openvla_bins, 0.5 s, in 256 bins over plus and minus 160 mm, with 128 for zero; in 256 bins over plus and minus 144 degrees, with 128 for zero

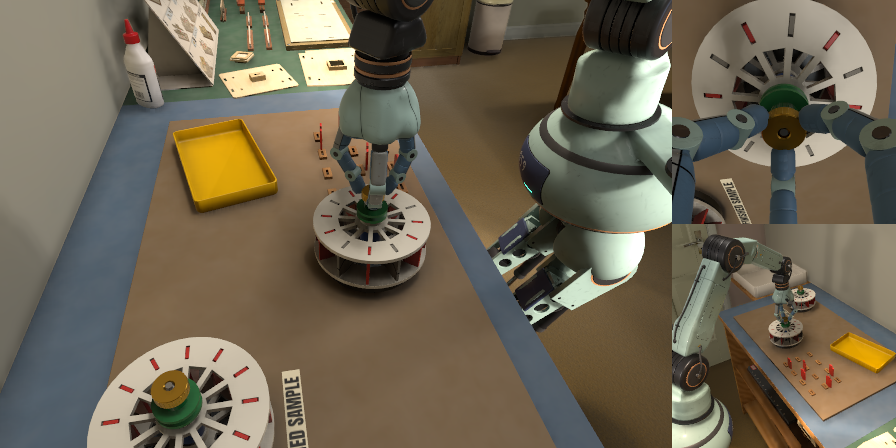R 49 -45 578, 0 75 67, 86 34 -38, 24, tips 0 -20 146, 17 10 146, -18 9 146. Base. Camera 487, 0 -75 -66

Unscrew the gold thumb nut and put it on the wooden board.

128 128 128 128 94 98 16 128 128 128 128 128 128 128 128 128 128 128 128
